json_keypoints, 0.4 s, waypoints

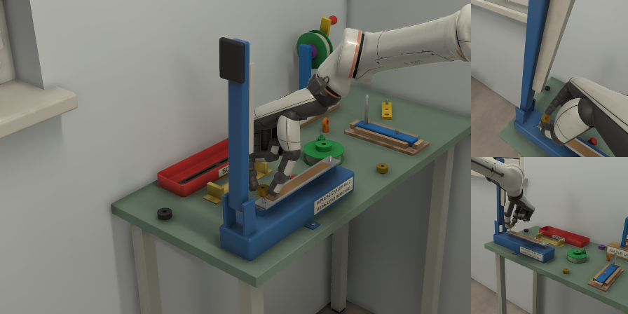R 542 -133 113, 3 34 -94, 99 -12 -1, 10, tips 22 43 177, 22 85 179, 10 63 94, -14 59 83, -31 57 76. Camera 23 1018 831, 40 -79 -46, -90 -43 -4
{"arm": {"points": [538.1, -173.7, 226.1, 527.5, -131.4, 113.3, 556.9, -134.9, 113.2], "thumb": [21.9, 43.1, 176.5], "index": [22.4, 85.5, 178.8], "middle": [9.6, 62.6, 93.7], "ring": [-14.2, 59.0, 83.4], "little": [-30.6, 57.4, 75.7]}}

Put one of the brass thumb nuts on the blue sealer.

{"arm": {"points": [538.4, -174.7, 218.0, 532.5, -132.7, 105.3, 552.4, -135.1, 105.1], "thumb": [22.4, 48.4, 175.3], "index": [23.1, 79.9, 177.3], "middle": [9.5, 62.7, 93.9], "ring": [-14.4, 59.0, 83.3], "little": [-30.3, 57.6, 75.6]}}
